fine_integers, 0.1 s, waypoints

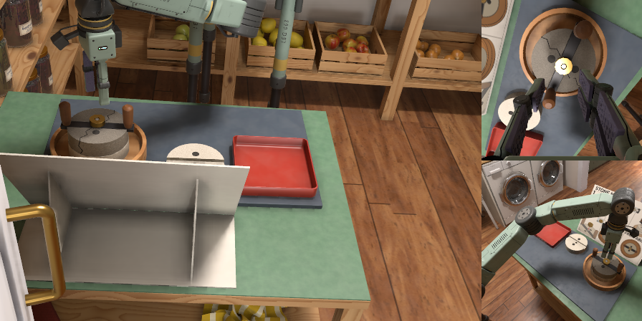R 779 -215 191, 0 0 -100, -82 -57 0, 46. Camera 1773 158 886, -77 -5 -64, -14 99 10
77935,-21520,19067,27848,-14480,21,4609

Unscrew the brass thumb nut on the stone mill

78077,-22507,15067,26995,-16029,23,4608
